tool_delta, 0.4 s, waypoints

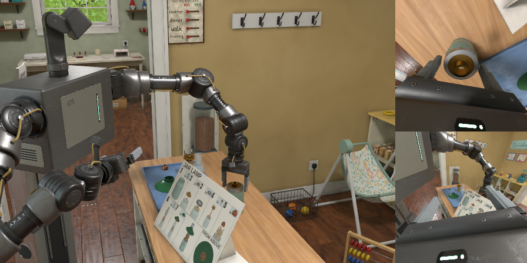R -232 471 1092, 24 7 97, 93 -31 -20, 110. L 157 806 1527, 0 100 -1, -88 0 47, 88. Camera 1712, 0 34 94, 100 1 0

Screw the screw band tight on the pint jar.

R500500500500500500500 L500500482500500490500
